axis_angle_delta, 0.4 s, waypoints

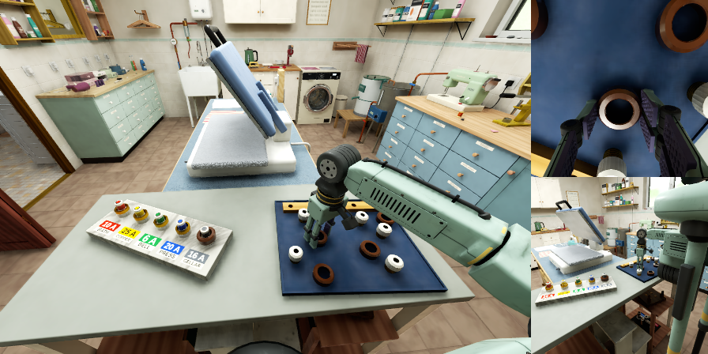R 585 -158 35, 0 0 -100, -48 88 0, 49. Base. Camera 243 -1 503, 80 -1 -60, -1 -100 0

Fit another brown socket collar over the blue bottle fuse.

position: 0.1 2.2 6.3; rotation: -0.69 -0.71 0.12 0.1; gripper: 4.6
base: 0.0 0.0 0.0
